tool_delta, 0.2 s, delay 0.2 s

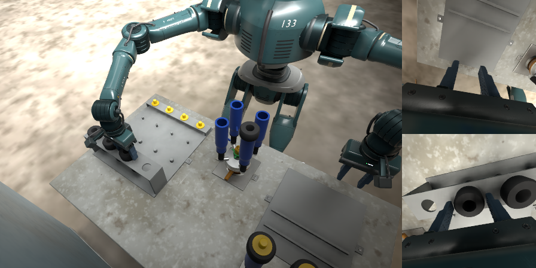R -299 675 485, 0 100 1, -83 0 56, 65. L 376 587 309, -1 100 -1, -86 0 51, 40. Base. Camera 1537, -4 77 64, 100 5 0

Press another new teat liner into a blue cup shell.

R501500506 B500500500
